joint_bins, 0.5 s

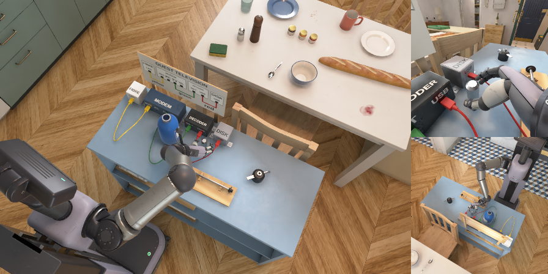R joints 118 30 26 108 43 69 19, 574 -229 56, 73 6 -68, 9 -100 0, 48, tips 13 9 105, 20 69 105, 5 70 106, -9 33 55. Torso joints 725. Base. Camera 62 -481 1352, 38 18 -91, 46 -89 1

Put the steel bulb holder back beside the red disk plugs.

174 147 119 172 136 137 115 151 128 128 128 128 128 128 128 128 128 128 128 128 128 128 128 128
